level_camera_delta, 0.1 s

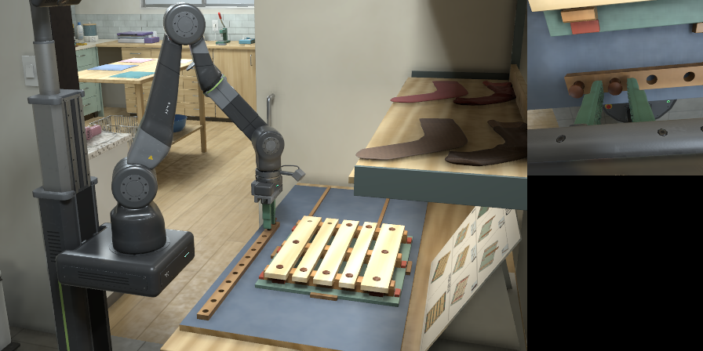R 4 634 1567, 0 100 0, -30 0 -95, 27. Base. Camera 685, -1 30 95, 100 2 0

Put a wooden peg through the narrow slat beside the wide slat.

R500504500 B500500500
